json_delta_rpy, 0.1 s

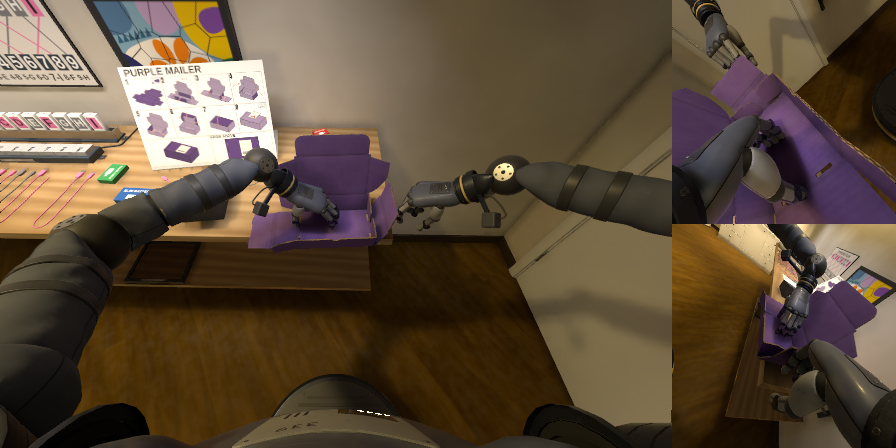R 505 -183 879, 5 15 -99, 31 94 16, 20, tips 15 22 124, 14 72 125, 6 43 74, -10 40 66, -21 39 59. L 549 59 816, 6 -1 -100, 8 100 -1, 78, tips 17 1 124, 19 -92 125, 4 -92 125, -12 -93 122, -28 -94 107. Base. Head 0 52. Camera 122 0 1363, 62 0 -79, 0 -100 0

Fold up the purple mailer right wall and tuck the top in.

{"right": {"position": {"x": 1.6, "y": 4.5, "z": 2.3}, "rotation": {"roll": 2.0, "pitch": -0.3, "yaw": 3.4}}, "left": {"grip": 0.66}}
